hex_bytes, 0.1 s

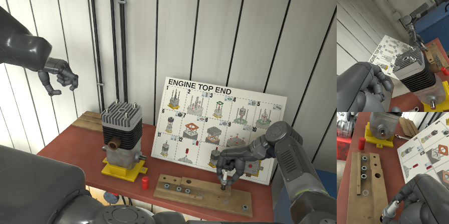R 205 572 554, -17 97 -18, -73 0 68, 7, tips 15 31 124, 15 62 126, 7 45 63, -10 43 56, -22 41 51. L -295 371 695, 38 93 0, -93 38 -2, 17, tips 17 -24 106, 17 -69 108, 6 -43 74, -10 -41 66, -22 -39 60. Base. Camera 633, 3 52 85, 100 -5 0

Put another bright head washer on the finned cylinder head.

827839807800800800FFF800800800800800800800800800800800800800800800800800800800800800D12800800800800800800800800800800800800800800800800800800
